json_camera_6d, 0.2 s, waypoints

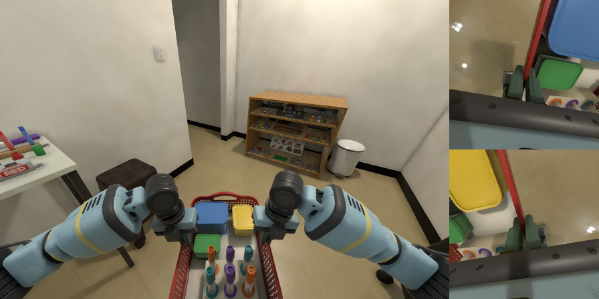R 125 275 457, -11 87 49, 99 10 4, 7. L -119 281 459, 14 86 49, 99 -13 -7, 7. Base. Head 0 30. Camera 709, 0 -87 -50
{"right": {"position": [0.125, 0.275, 0.457], "rotation": [0.012, -0.489, 0.872, 0.994, 0.101, 0.042], "gripper": 0.007}, "left": {"position": [-0.119, 0.281, 0.459], "rotation": [-0.001, -0.499, 0.866, 0.990, -0.125, -0.071], "gripper": 0.007}, "base": [0.000, 0.000, 0.000], "head": [0.001, 0.522]}

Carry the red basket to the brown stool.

{"right": {"position": [0.125, 0.275, 0.456], "rotation": [0.023, -0.484, 0.875, 0.996, 0.088, 0.023], "gripper": 0.000}, "left": {"position": [-0.119, 0.280, 0.458], "rotation": [-0.002, -0.501, 0.865, 0.991, -0.117, -0.066], "gripper": 0.000}, "base": [0.064, -0.014, 0.007], "head": [0.001, 0.525]}
